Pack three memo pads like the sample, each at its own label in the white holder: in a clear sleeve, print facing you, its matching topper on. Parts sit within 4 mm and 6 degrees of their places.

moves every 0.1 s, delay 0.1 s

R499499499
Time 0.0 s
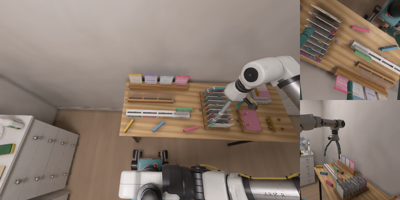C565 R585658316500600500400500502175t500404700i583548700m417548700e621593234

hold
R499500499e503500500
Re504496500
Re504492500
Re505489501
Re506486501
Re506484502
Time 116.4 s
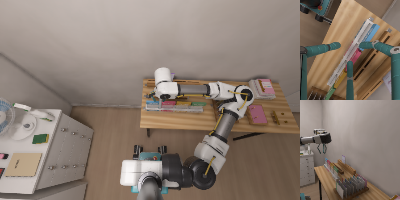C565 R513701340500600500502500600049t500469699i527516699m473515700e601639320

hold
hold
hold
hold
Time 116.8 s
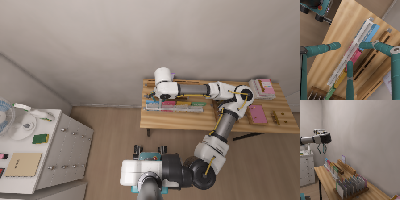C565 R513701340500600500502500600049t500469699i527516699m473515700e601639320

done
